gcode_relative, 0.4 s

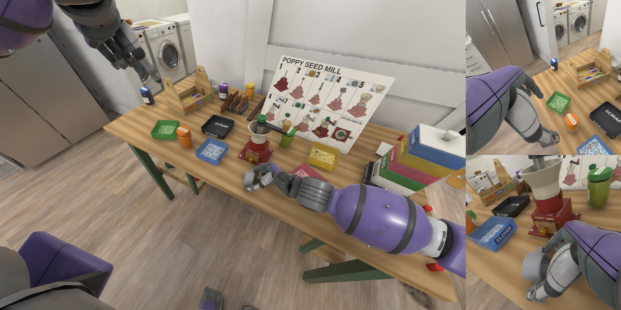R 441 52 26, -13 72 -68, 99 6 -12, 47, tips 15 4 125, 15 89 126, 6 43 74, -10 41 66. L 428 329 357, 32 -13 -94, -36 -93 0, 44, tips 15 -6 124, 15 -87 125, 6 -44 74, -10 -40 66. Base. Head 18 49. Camera 138 24 501, 62 21 -76, 31 -95 0

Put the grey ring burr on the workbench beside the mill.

T1 G91 G1 X-0.4 Y1.5 Z10.1 A-6.9 B-0.4 C0.2 S47.4
T2 G91 G1 X0.0 Y0.0 Z0.0 A0.0 B0.0 C0.0 S44.6
